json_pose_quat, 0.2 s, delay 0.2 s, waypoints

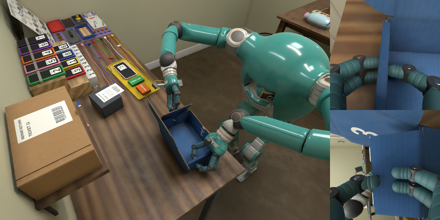R 584 -67 128, 38 85 -36, -3 -37 -93, 15, tips 0 -15 126, 12 17 128, -12 17 128. L 629 131 28, 73 -1 -68, -6 -100 -5, 5, tips 0 10 129, 12 -11 130, -12 -11 130. Base. Camera 905 373 739, -35 -57 -75, -84 54 -2
{"right": {"position": [0.584, -0.067, 0.128], "rotation": [0.547, -0.814, 0.122, -0.152], "gripper": 0.015, "thumb": [0.000, -0.015, 0.126], "index": [0.012, 0.017, 0.128], "middle": [-0.012, 0.017, 0.128]}, "left": {"position": [0.629, 0.131, 0.028], "rotation": [0.010, -0.916, 0.036, -0.399], "gripper": 0.005, "thumb": [0.000, 0.010, 0.129], "index": [0.012, -0.011, 0.130], "middle": [-0.012, -0.011, 0.130]}, "base": [0.000, 0.000, 0.000]}

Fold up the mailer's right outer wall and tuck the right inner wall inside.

{"right": {"position": [0.584, -0.078, 0.119], "rotation": [0.547, -0.814, 0.122, -0.151], "gripper": 0.033, "thumb": [0.000, -0.025, 0.129], "index": [0.012, 0.024, 0.131], "middle": [-0.012, 0.027, 0.132]}, "left": {"position": [0.630, 0.132, 0.021], "rotation": [0.013, -0.911, 0.039, -0.410], "gripper": 0.000, "thumb": [0.000, 0.005, 0.127], "index": [0.012, -0.004, 0.125], "middle": [-0.012, -0.004, 0.126]}}
